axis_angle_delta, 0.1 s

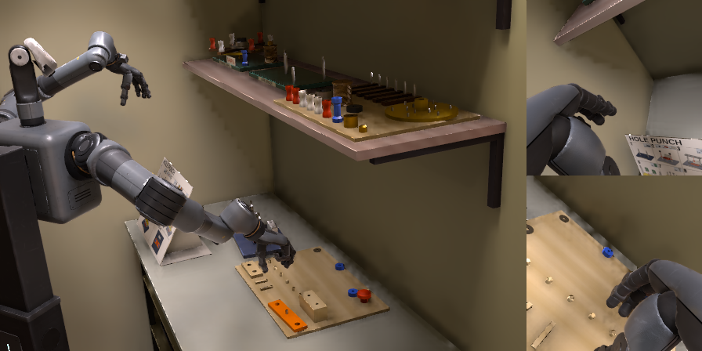R 365 -530 932, 2 -1 -100, 82 -57 2, 47, tips 17 15 124, 26 79 125, 6 78 125, -13 40 66. L 555 87 1357, 0 0 -100, -100 0 0, 96, tips 17 13 122, 29 -106 123, 6 -107 125, -18 -107 121. Base. Camera -1045 -1360 1779, 81 49 -33, 49 -87 -7

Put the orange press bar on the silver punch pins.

right position: -4.1 -3.4 -1.2; rotation: -0.24 0.20 -0.95 1.6; gripper: 4.7; thumb: 0.0 0.0 0.0; index: 0.0 0.0 0.0; middle: 0.0 0.0 0.0; ring: 0.0 0.0 0.0
left position: 0.0 0.0 0.0
